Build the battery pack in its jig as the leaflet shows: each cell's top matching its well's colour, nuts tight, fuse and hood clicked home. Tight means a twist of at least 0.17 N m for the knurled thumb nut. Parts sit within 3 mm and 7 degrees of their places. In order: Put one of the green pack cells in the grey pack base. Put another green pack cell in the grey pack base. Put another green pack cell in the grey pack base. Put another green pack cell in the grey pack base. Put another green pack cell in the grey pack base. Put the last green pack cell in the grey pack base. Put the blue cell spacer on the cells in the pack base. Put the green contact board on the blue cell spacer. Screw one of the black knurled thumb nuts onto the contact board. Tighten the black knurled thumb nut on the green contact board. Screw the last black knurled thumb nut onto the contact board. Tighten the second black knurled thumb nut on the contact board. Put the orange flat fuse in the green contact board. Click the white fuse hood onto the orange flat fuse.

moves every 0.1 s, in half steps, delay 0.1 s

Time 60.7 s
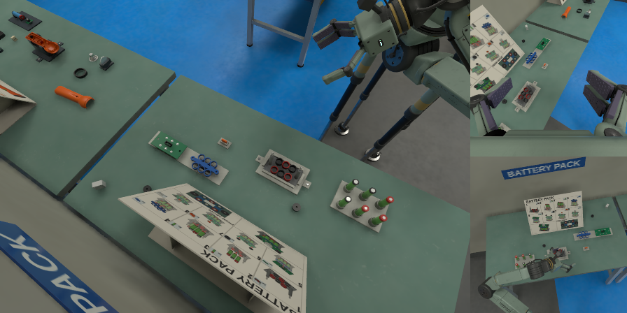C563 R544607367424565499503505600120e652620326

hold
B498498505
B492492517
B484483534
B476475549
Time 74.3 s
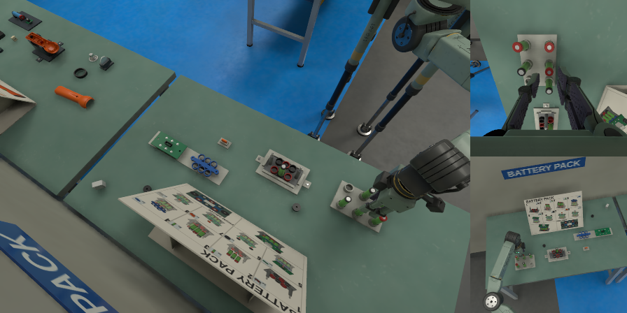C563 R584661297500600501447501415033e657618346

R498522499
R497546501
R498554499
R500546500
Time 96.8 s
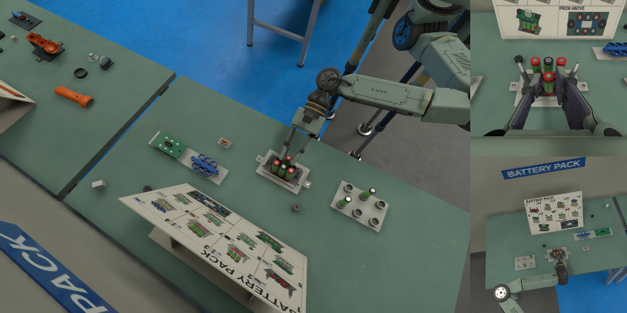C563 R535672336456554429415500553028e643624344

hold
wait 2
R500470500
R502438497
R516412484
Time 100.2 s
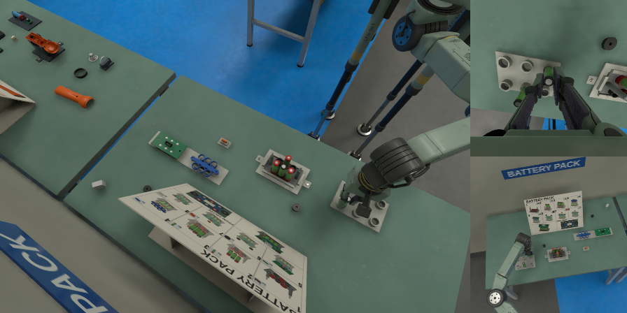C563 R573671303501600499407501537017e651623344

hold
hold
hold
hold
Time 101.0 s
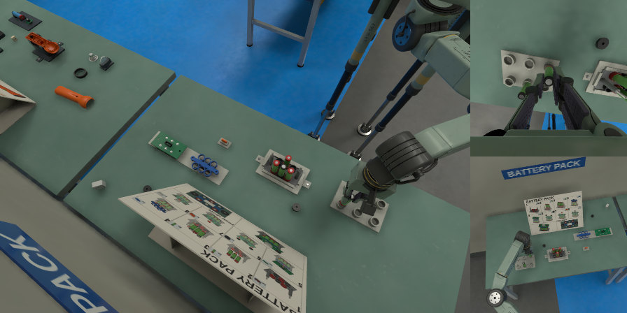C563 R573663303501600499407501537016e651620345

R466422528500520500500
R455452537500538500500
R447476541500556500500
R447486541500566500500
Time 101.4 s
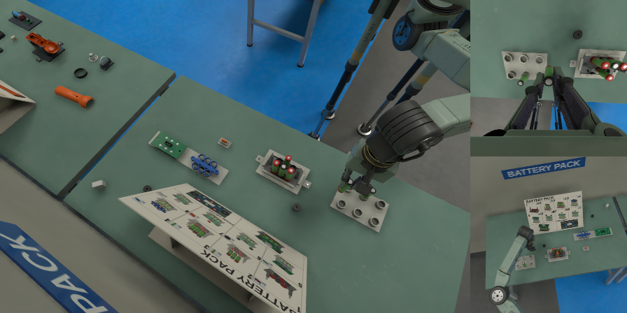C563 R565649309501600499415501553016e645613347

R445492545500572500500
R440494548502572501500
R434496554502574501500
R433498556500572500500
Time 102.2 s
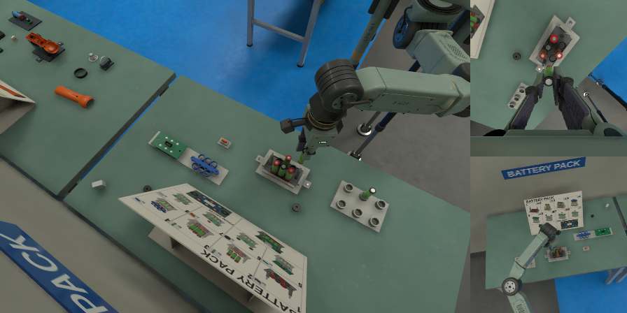C563 R539647330500600499502501600016e625613348

R451496539499552502500
R464498531500538500500
R481500516500522500500
R494500505
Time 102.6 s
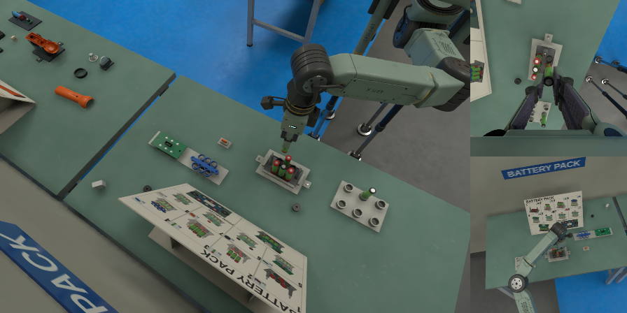C563 R529647338500600499536501593016e616611351

hold
hold
R498524499
R498550499
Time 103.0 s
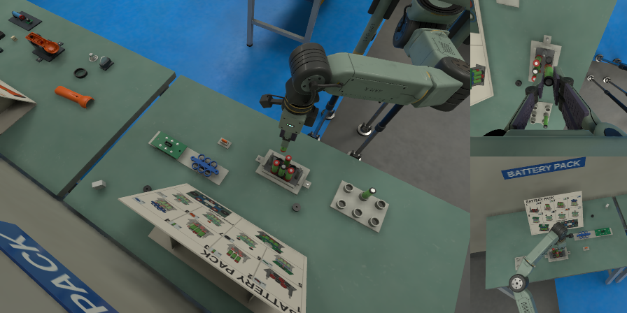C563 R529647338499600499538501593016e615611352

R499570497
R500576500502500501500
R500564500
R500550500
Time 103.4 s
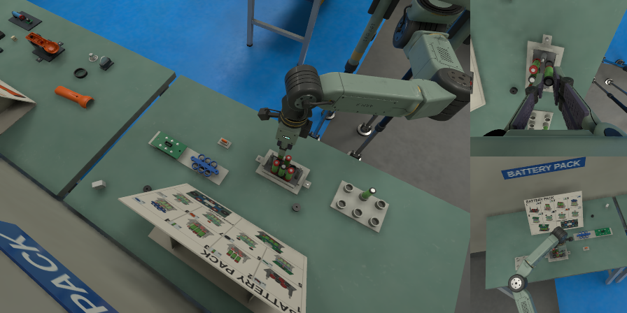C563 R529661338499600499537501593016e617617349

R500532500
R500524500
R500520500
R500518500
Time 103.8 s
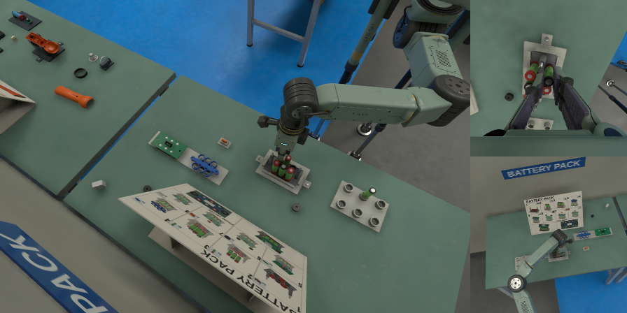C563 R529668338499600500537501593016e618621348

R500510500
hold
hold
R500502500500500500510
R500502500500500500506
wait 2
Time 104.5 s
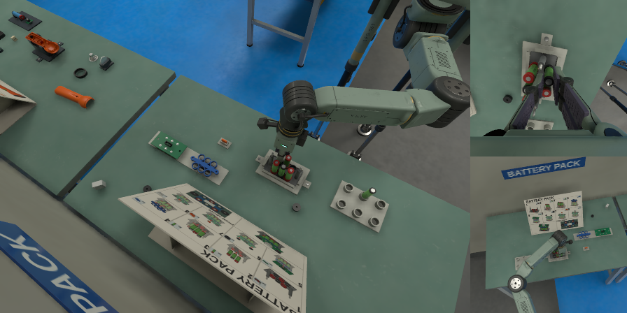C563 R529670338499600499537501593016e618622348

hold
hold
hold
hold
R501472498
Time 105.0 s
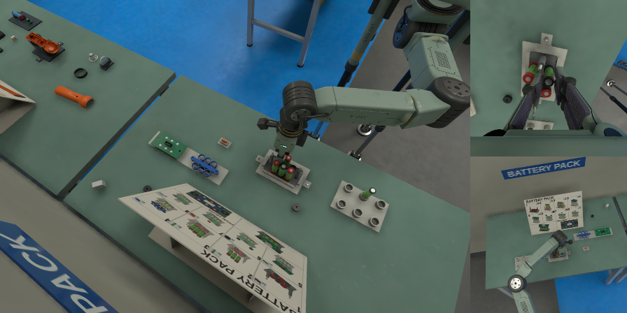C563 R529670338499600499537501593022e618623348

R508444496500500500511
R535436485
R566446471500498500500
R588468456500494500500
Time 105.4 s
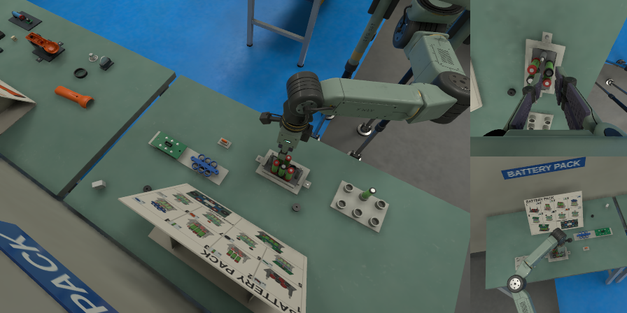C563 R531661337499600499538501593026e620618348

R595484454501490498500
R601496453501488498500
R601500453501490498500
R601502453501490498500
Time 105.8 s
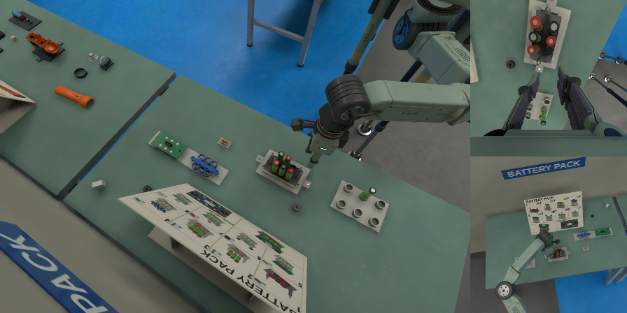C563 R550657328499600499532501595033e637616346

R601504453501490498500e586486509
R599504454501488498500e585482515
R598504453501488498500e577492515
R595506454501490498500
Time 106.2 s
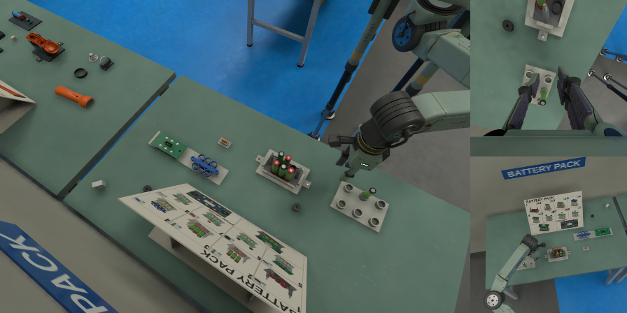C563 R571657318499600500525501597033e655615347

R586510460
R568514469500498500500
R541516480
R520512489
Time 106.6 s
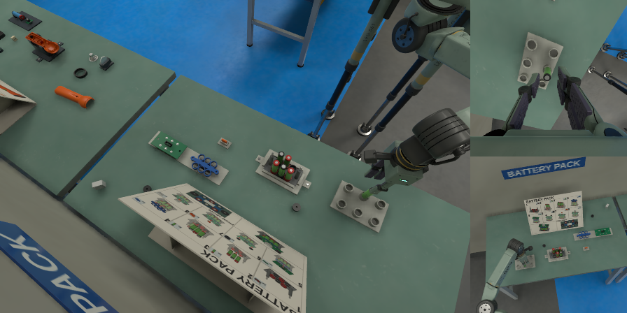C563 R589659310499600500520500598033e669616350

hold
hold
R500500500
R500504500
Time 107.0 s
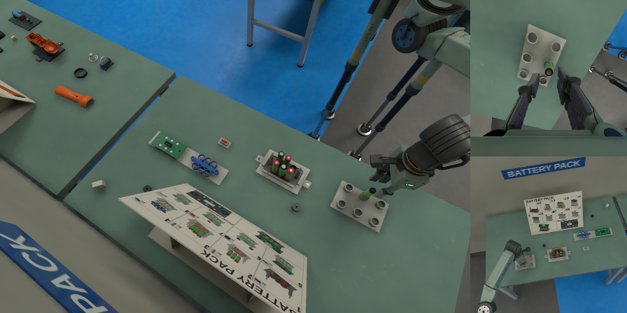C563 R591661309499600500520500598033e670617350

R500524500
R500544500
R500552500
R500544500
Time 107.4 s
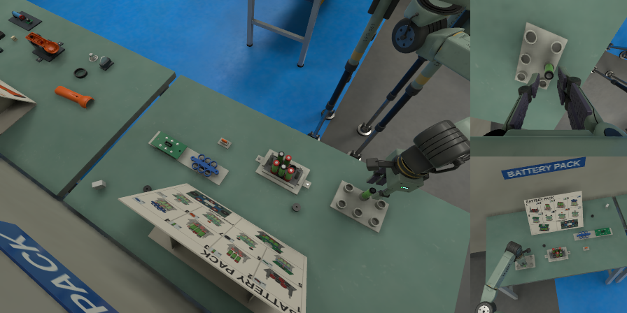C563 R591667309500600500520500598033e671619350

R499526502
R499510502
hold
R500500500498500499467
hold
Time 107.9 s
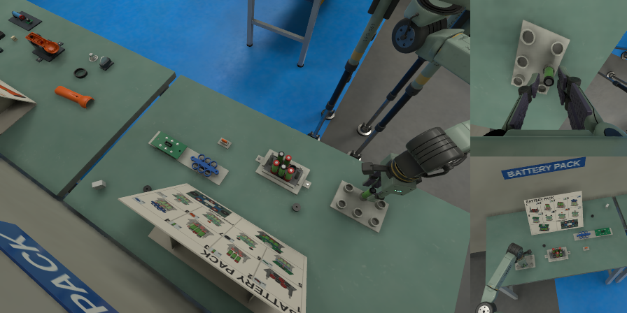C563 R591671309500600500520500598033e672622349

hold
hold
hold
hold
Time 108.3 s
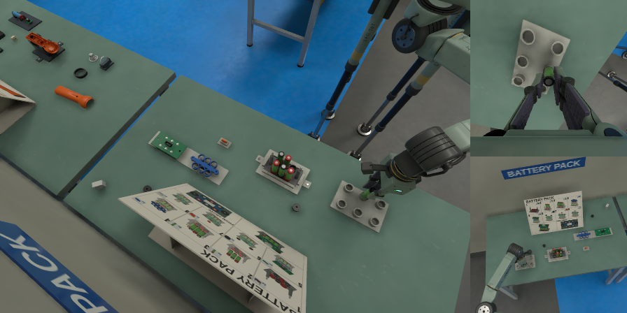C563 R591671309500600499520501598017e672622349

hold
hold
hold
hold
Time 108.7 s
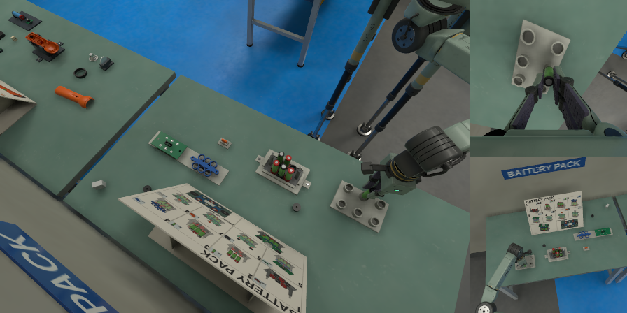C563 R591671309500600499520501598016e672622349

R500474500
R500446500
R496418502
R485410507
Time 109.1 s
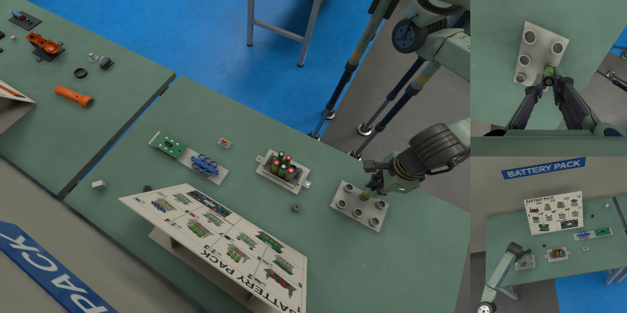C563 R591666309500600499520501598016e671619350

R461420517501508498500
R434440529501516498500
R412464539500526500500
R407480540500532500500
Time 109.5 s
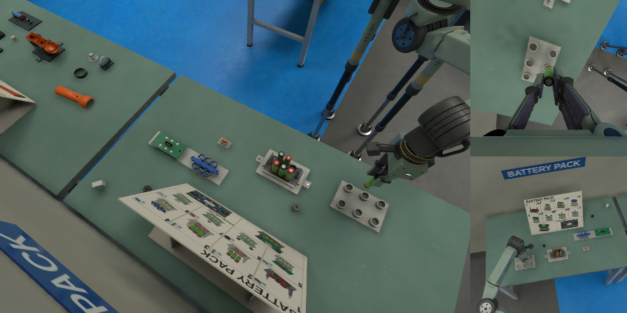C563 R584650312500600500525500597016e663611350

R407492540500532500500
R404496543500530500500
R406498542499528502500
R406498542499526502500
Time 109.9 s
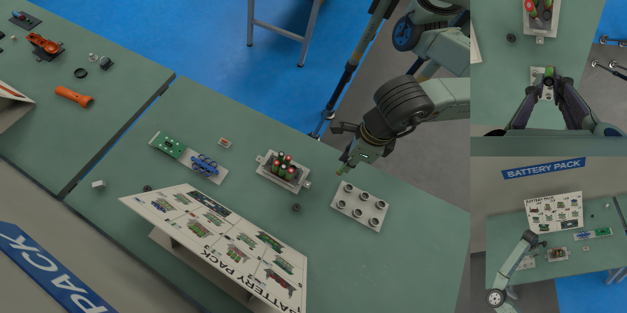C563 R564648321501600500546500589016e647610348

R410498540499526502500
R416498537499524502500
R434498529500520500500
R455498520500514500500
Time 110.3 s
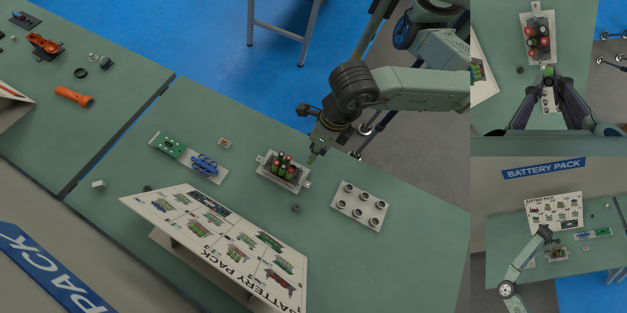C563 R545647329500600499562500579016e630609349

R475498512
hold
hold
hold
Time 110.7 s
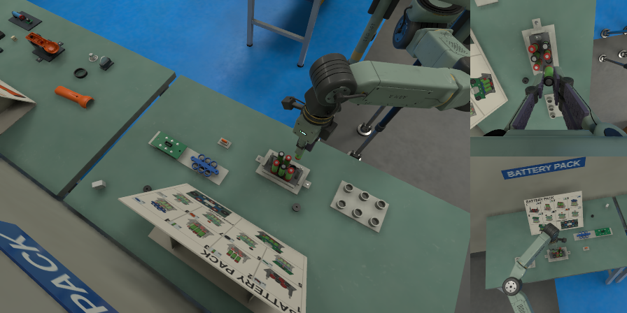C563 R539647332501600499567500575016e624609350

R500524500501500503500
R500550500
R501572498
R500578500
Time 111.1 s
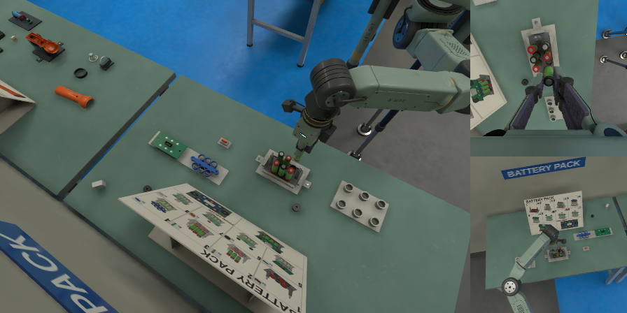C563 R539652332499600499567501575016e626612349

R500566500
R500548500
R501532498
R500524500
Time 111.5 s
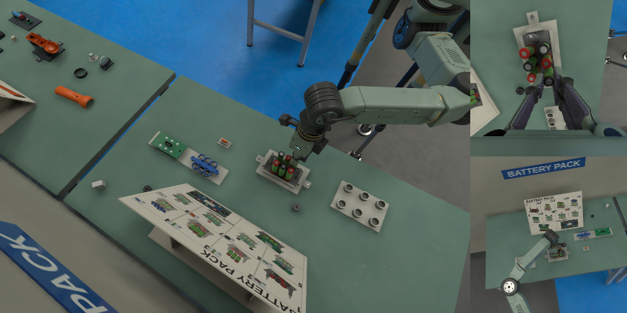C563 R539665332499600500567501575016e628618346

R500520500
R500518500
R500510500
hold
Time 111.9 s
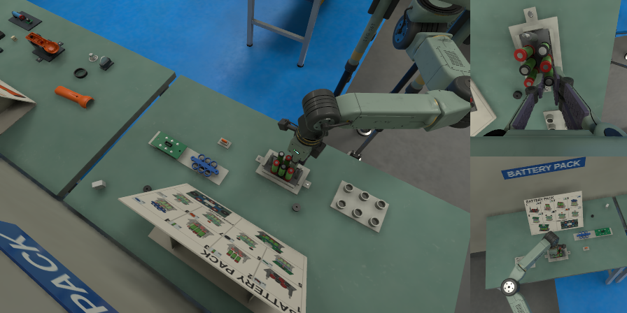C563 R539670332499600500567501575016e628620346

hold
R500502500500500500510
R500502500500500500506
hold
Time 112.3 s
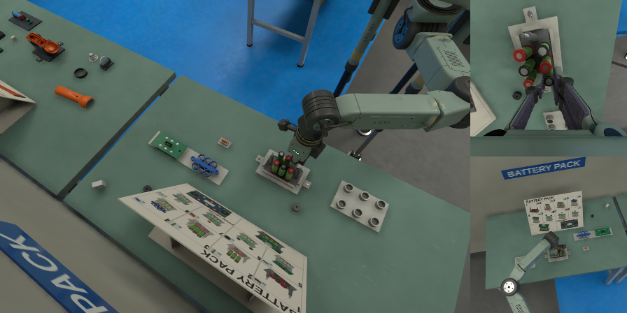C563 R539670332499600500567501575016e628621346

hold
hold
hold
R500470500
R497444508500500500540
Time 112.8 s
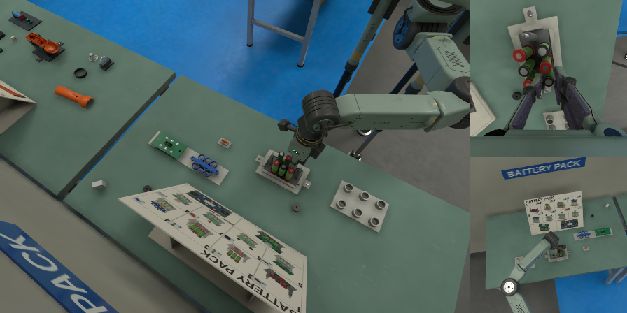C563 R539670332499600500567501575022e628621346

R484440540500496500540
R471458574500494500540
R461484595500490500540
R460500601500488500538
